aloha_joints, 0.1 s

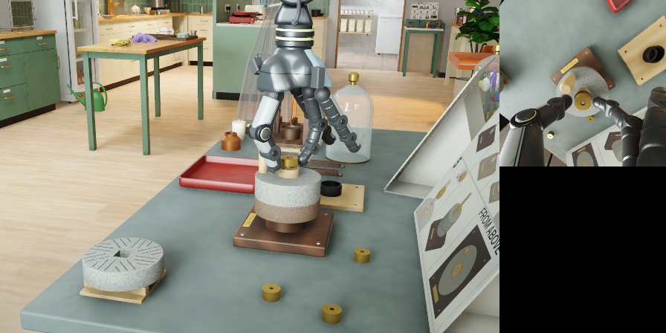R joints -5 55 -5 105 12 20 -42, 690 16 940, 0 0 -100, 83 56 0, 36, tips 0 -31 175, 30 119 162, 0 29 178, -30 119 162. Torso joints 746. Camera 588 -850 1190, 4 95 -30, 100 -4 2
[-0.090, 0.963, -0.082, 1.835, 0.201, 0.352, -0.738, 0.24, 0.000, -0.031, 0.175, 0.030, 0.119, 0.162, 0.000, 0.029, 0.178, -0.030, 0.119, 0.162, 0.746]

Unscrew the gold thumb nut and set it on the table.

[-0.170, 0.976, -0.182, 1.830, 0.414, 0.381, -0.433, 0.24, 0.000, -0.031, 0.176, 0.030, 0.124, 0.158, 0.000, 0.028, 0.178, -0.030, 0.124, 0.158, 0.747]
